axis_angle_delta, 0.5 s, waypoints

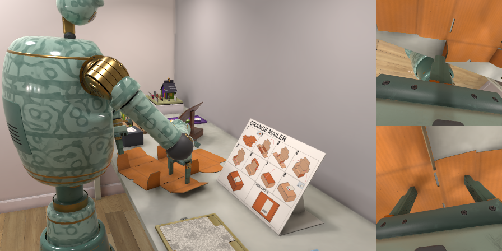R 425 -128 815, 1 0 -100, -2 -100 0, 100. L 302 137 870, -2 -33 -94, -1 -94 33, 0. Base. Camera -444 -1137 1456, 64 71 -30, 75 -67 3

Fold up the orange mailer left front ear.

right position: -0.2 0.1 -1.0; rotation: 0.90 0.36 -0.24 0.4; gripper: 10.0
left position: 0.1 3.0 -4.7; rotation: -0.85 0.06 0.53 0.9
base: 0.0 0.0 0.0
